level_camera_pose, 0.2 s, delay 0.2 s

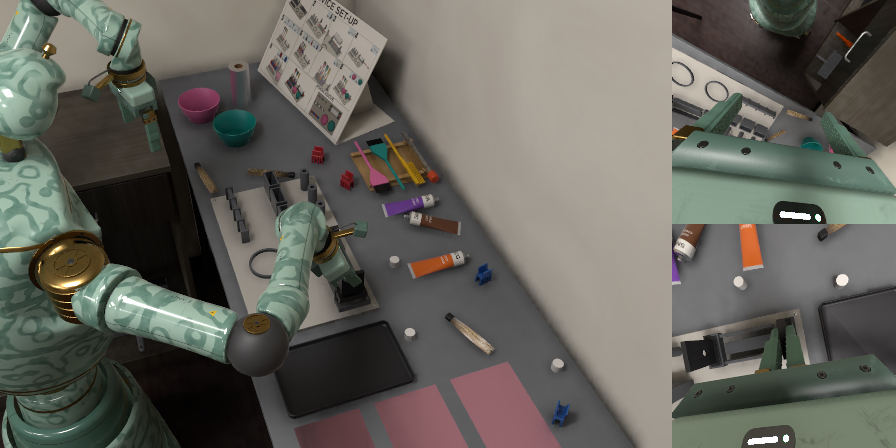R 38 1077 938, 47 87 17, 33 1 -94, 7. L -386 873 1147, 0 100 0, -60 0 80, 110. Base. Camera 1160, 0 70 71, 100 0 0
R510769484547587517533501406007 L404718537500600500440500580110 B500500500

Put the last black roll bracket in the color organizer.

R510771485547587516533500406000
